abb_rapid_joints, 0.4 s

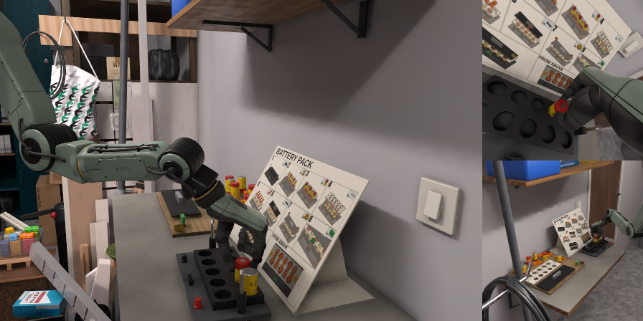R joints 83 26 71 20 -65 -32, 242 -637 72, 1 0 -100, 60 -80 1, 16, tips 20 32 148, 20 78 150, 9 54 76, -14 52 68. Torso joints 790. Base. Camera -422 -1006 453, 85 49 -20, 50 -87 2
MoveAbsJ [82.7,25.8,71.5,19.8,-65.0,-32.5], vmax, fine, tool0;
g_MoveTo 15.6;
Set_thumb [19.6,31.7,148.2];
Set_index [20.3,78.4,150.2];
Set_middle [8.5,54.3,76.0];
Set_ring [-13.7,51.9,67.5];
Set_torso [789.8];
Set_base [0.0,0.0,0.0];

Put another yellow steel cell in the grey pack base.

MoveAbsJ [82.8,25.8,71.4,19.8,-65.0,-32.5], vmax, fine, tool0;
g_MoveTo 23.1;
Set_thumb [19.5,24.6,148.4];
Set_index [19.3,84.9,150.3];
Set_middle [8.5,54.3,77.0];
Set_ring [-13.7,51.9,68.5];
